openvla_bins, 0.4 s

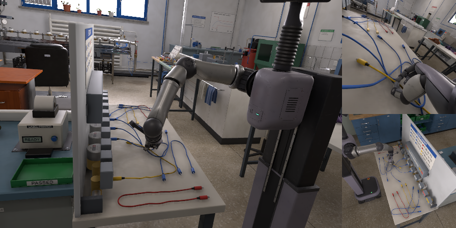R -101 153 1032, -44 75 49, 53 -22 82, 0, tips 15 32 91, 16 43 92, 5 37 54, -8 34 49. Base. Camera 1352, 10 -94 -32

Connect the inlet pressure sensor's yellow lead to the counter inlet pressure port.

130 133 103 127 130 128 0 128 128 128 128 128 128 128 129 127 128 128 128 128 128 128
